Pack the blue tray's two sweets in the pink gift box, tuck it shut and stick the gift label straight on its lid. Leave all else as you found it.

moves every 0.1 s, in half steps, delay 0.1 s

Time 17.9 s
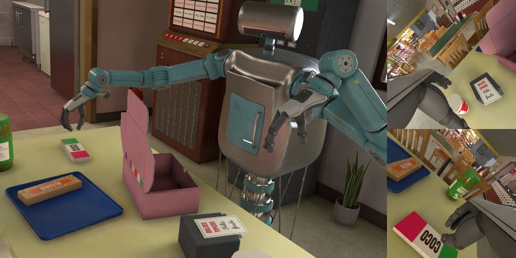C520 R393640608500600500417500444016t515530624i521560626m504563626e470594665 L564582468500600500585500553096t515512623i521394624m504394625e636584483

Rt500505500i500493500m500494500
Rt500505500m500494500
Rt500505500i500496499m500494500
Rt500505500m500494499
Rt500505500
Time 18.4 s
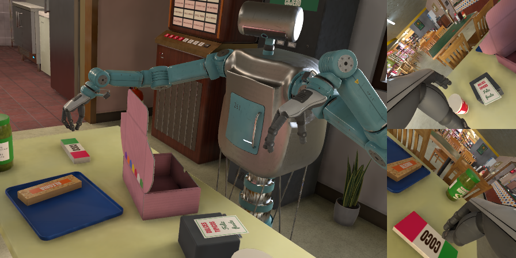C520 R393640608500600500417500444001t516537625i521551626m504554626e470594665 L564582468500600500585500553096t515512623i521394624m504394625e636584483

Rt500496500i500509501m500507500
R500502500t500489499i500509499m500514500
R500504500t500484500i500518501m500519501
R500508500t500482500i500516500m500518500
R500510500t500482500i500519500m500514500
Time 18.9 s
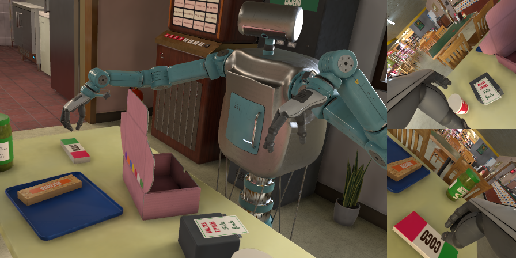C520 R393641608500600500417500444017t515530624i521561625m504564625e470595665 L564582468500600500585500553096t515512623i521394624m504394625e636584483

R501512502t500481500i500519499m500515500
R501514502t500484500i500518500m500516500
R500518503500502500500
R501518502i500505500
R501518502
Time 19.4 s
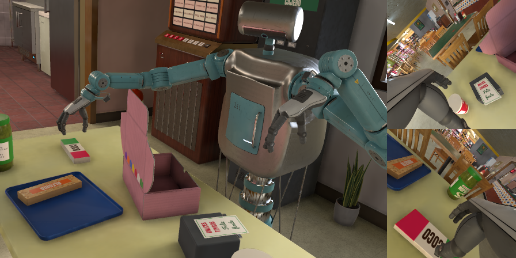C520 R393644608500600500417500444069t515505625i521589626m504588626e471596665 L564582468500600500585500553096t515512623i521394624m504394625e636584483

R501518502
R500518503
R501518502
R500518500500502500500
R500518500
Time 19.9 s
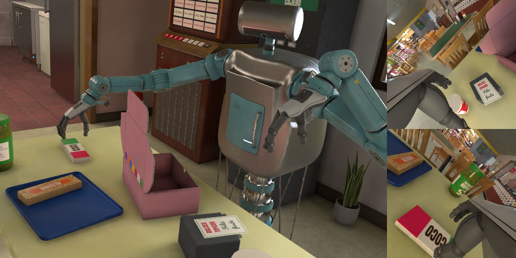C520 R393649609500600500417500445072t515503625i521590626m504590625e471598665 L564582468500600500585500553096t515512623i521394624m504394625e636584483

R501518502
R501516502
R500516503
R500514503
R501510502
